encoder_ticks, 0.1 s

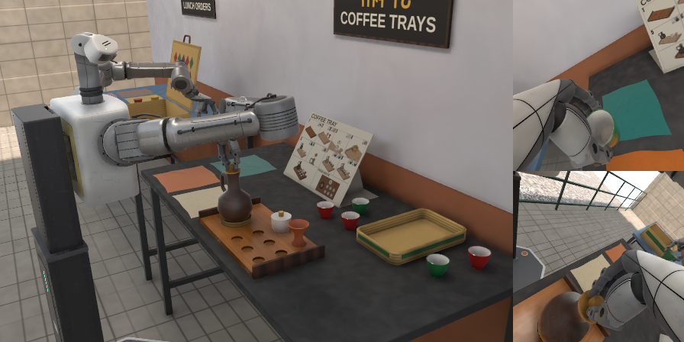R joints 86 65 -77 133 109 -49 -26, 460 -79 228, 4 -3 -100, -26 96 -5, 13, tips 15 32 134, 26 59 134, 7 63 135, -11 46 60. L joints 70 88 -68 97 -106 58 -134, 637 427 244, 1 0 -100, -98 -21 -1, 49, tips 13 -17 134, 26 -82 135, 7 -83 135, -11 -47 60. Torso joints 724. Base. Camera -334 -1502 828, 50 79 -36, 84 -54 -4
3022,2789,1170,3561,3286,1486,1746,13,15,32,134,26,59,134,7,63,135,-11,46,60,2845,3048,1275,3155,839,2709,521,49,13,-17,134,26,-82,135,7,-83,135,-11,-47,60,724,0,0,2048

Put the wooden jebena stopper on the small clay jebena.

3010,2784,1162,3556,3276,1491,1739,0,16,43,132,25,56,133,6,59,133,-11,46,60,2846,3046,1276,3152,840,2710,519,35,13,-26,133,25,-77,135,7,-79,134,-11,-47,60,724,0,0,2048
